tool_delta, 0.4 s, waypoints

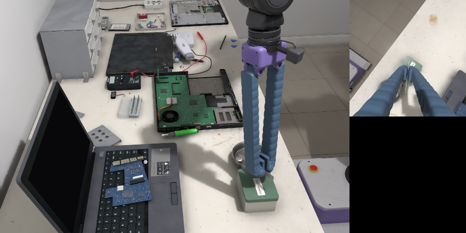R 198 634 609, 8 99 -15, -85 -2 -53, 2. Camera 748, -1 62 78, 100 2 0

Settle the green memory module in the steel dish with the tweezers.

R477491491495524522498
